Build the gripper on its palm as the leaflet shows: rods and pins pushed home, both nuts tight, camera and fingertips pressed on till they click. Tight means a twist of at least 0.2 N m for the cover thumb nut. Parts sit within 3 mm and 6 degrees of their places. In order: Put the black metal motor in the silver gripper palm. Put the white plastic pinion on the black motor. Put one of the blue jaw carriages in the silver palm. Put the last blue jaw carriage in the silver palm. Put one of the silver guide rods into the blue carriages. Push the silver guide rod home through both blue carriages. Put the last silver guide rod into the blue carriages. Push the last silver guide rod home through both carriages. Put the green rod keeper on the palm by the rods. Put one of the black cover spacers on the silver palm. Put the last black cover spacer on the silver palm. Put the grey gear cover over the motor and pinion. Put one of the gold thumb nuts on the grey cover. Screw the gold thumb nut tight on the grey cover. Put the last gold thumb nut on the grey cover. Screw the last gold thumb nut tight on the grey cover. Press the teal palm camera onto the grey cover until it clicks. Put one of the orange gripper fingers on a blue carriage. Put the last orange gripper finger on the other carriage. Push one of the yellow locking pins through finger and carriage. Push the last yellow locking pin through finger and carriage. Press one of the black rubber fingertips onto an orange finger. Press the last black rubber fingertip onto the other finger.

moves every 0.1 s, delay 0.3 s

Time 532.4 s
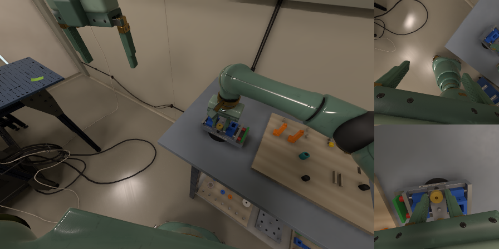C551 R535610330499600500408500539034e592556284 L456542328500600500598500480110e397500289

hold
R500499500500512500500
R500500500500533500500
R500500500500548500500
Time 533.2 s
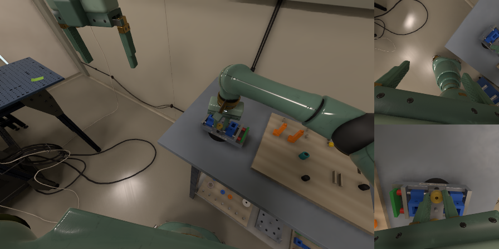C551 R535610330499600500408500539024e592556285 L456542328500600500598500480110e397500289

R500500500500553500500
R500500500500552500500
R500500500500552500500
R501499500500553500500
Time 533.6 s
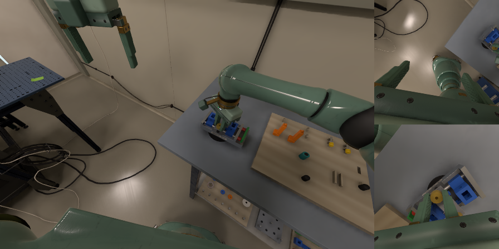C551 R535610330500600500461500592024e593551286 L456542328500600500598500480110e397500289

R501499500500553500500
R501499500500552500500
R501499500500553500500
R501499500500553500500
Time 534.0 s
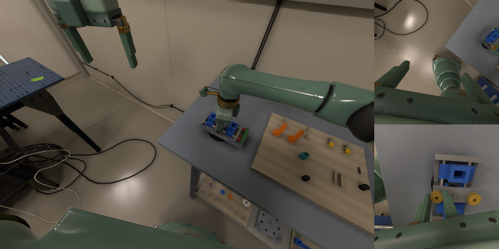C551 R535610330500600500528501596024e592546286 L456542328500600500598500480110e397500289

R501500499500553500500
R501500499500542500500
R500499500500523500500
hold
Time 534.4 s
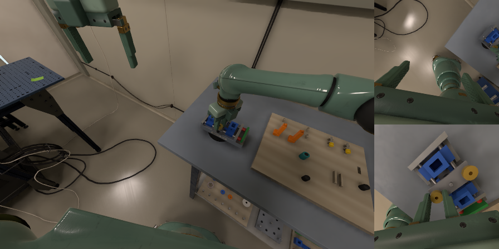C551 R535610330500600499587500549024e592541287 L456542328500600500598500480110e397500289

hold
R501499500
hold
hold
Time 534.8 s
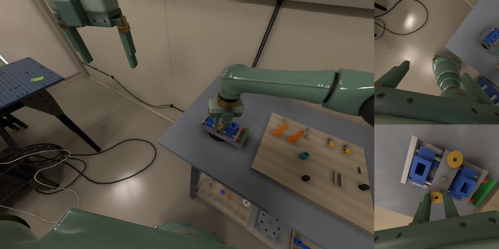C551 R535610330500600499600500504025e591538287 L456542328500600500598500480110e397500289

R500499500500522500500
R500499499500544500500
R500499499500552500500
R500499499500551500500
R500499499500532500500
R500499499500512500500
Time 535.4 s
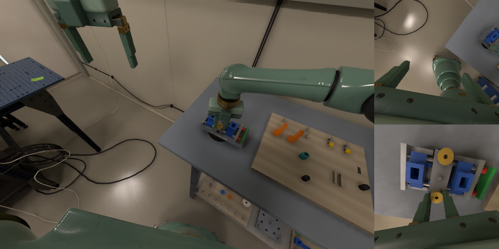C551 R535610330500600499597500474025e591536287 L456542328500600500598500480110e397500289

hold
hold
hold
hold
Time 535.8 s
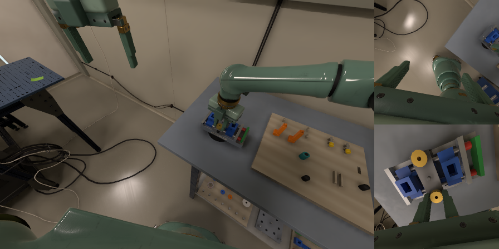C551 R535610329499600499574500433025e590533287 L456543328500600500598500480110e397500289

hold
R501499499
hold
hold
R501499498500501500514
R501499498500501500510
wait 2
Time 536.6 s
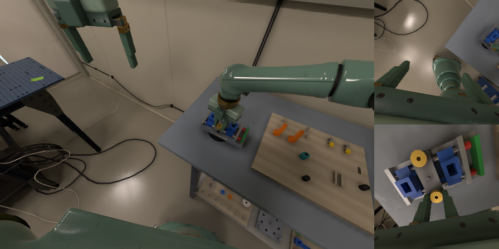C551 R535610329499600499574500433024e590533287 L456543328500600500598500480110e397500289

R499496500
R500490500
R501483500500499500500
R502476499500498500500
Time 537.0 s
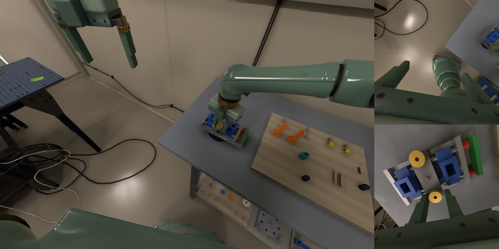C551 R535610329499600499573500432034e591533287 L456543328500600500598500480110e397500289

R509477500500496500500
R524483503500492499500
R533496504500491500500
R532509504500492500500
